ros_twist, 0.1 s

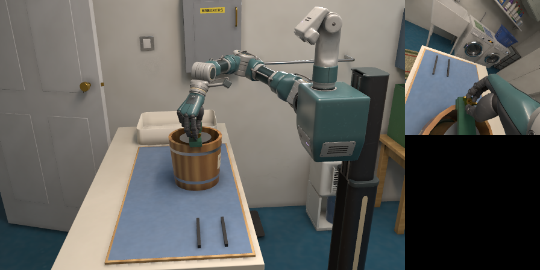R 469 -77 244, 1 -1 -100, 51 86 0, 8, tips 15 32 124, 25 56 126, 6 54 125, -10 43 56, -22 42 51. Base. Camera 482 1147 729, -3 -93 -37, -100 4 -3

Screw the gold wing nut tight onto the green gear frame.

twist: {linear: {x: 0.000, y: 0.000, z: 0.000}, angular: {x: 0.00, y: 0.00, z: 0.00}}
gripper: {position: 0.000}
thumb: {thumb_x: 0.000, thumb_y: 0.000, thumb_z: 0.000}
index: {index_x: 0.000, index_y: 0.000, index_z: 0.000}
middle: {middle_x: 0.000, middle_y: 0.000, middle_z: 0.000}
ring: {ring_x: 0.000, ring_y: 0.000, ring_z: 0.000}
little: {little_x: 0.000, little_y: 0.000, little_z: 0.000}
cmd_vel: {linear: {x: 0.000, y: 0.000}, angular: {z: 0.00}}
